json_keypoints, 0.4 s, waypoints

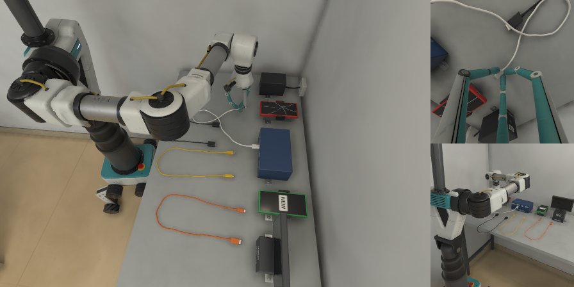R 647 -15 44, -1 0 -100, -24 97 1, 9, tips 0 -13 199, 6 6 199, -8 7 198. Base. Camera 553 -658 781, -1 54 -84, 100 -3 -3
{"arm": {"points": [648.7, -15.6, 163.9, 650.9, -29.2, 43.9, 644.0, -1.4, 44.0], "thumb": [0.0, -12.8, 199.3], "index": [6.5, 6.4, 198.5], "middle": [-7.7, 7.0, 198.1]}, "base": [0.0, 0.0, 0.000]}

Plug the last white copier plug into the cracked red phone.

{"arm": {"points": [702.9, -15.4, 169.1, 698.4, -24.5, 49.1, 696.9, -4.2, 49.4], "thumb": [0.0, -4.6, 197.1], "index": [0.4, 0.2, 195.4], "middle": [-2.3, 1.8, 195.8]}, "base": [0.0, 0.1, 0.000]}
